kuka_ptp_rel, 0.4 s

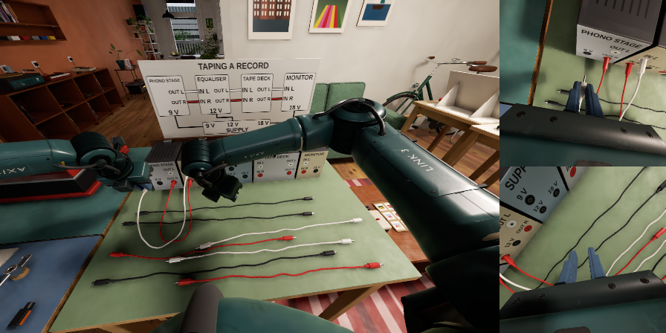R joints 97 11 -102 98 -104 93 -51, 462 -34 98, 31 -27 -91, -66 -75 0, 21. L joints 110 46 -120 101 -100 56 -127, 554 223 103, 41 -4 -91, -10 -99 0, 11. Torso joints 339. Base. Camera 113 -19 479, 77 -17 -62, -22 -98 0

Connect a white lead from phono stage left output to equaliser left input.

R: PTP_REL {A1 -1.30, A2 6.01, A3 -0.63, A4 8.51, A5 2.63, A6 4.67, A7 18.31}
L: PTP_REL {A1 -1.41, A2 -4.46, A3 1.50, A4 -2.86, A5 0.85, A6 0.30, A7 1.72}
L: GRIP(0.0)
